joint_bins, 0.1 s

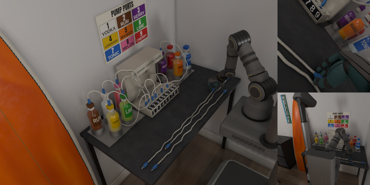R joints 20 39 -20 124 -60 -32 31, 408 -202 16, 0 -7 -100, 100 0 0, 13, tips 12 17 104, 20 44 106, 6 42 106. Torso joints 578. Base. Camera -150 1048 1072, 56 -55 -62, -75 -65 -11

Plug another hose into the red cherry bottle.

128 128 128 128 128 128 128 25 128 128 128 128 126 127 128 132 127 128 128 128 128
